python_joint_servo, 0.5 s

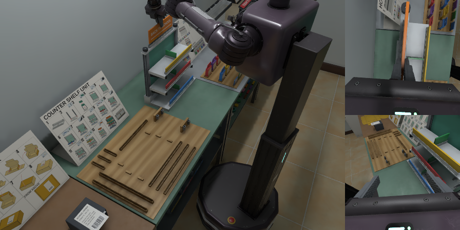R joints 81 82 -108 113 -28 34 45, 417 -187 313, 11 84 -54, 99 -14 0, 110. L joints 105 -1 -113 34 -70 40 57, 677 9 435, 9 -33 -94, -97 -24 -1, 5. Torso joints 887. Base. Camera -381 1006 1137, 50 -52 -69, -72 -70 0
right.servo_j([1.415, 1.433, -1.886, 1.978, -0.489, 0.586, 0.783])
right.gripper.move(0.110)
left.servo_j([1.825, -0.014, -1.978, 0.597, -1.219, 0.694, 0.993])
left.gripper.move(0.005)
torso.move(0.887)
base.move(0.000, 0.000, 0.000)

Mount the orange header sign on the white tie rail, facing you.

left.servo_j([1.803, -0.006, -1.969, 0.605, -1.203, 0.672, 0.996])
left.gripper.move(0.000)
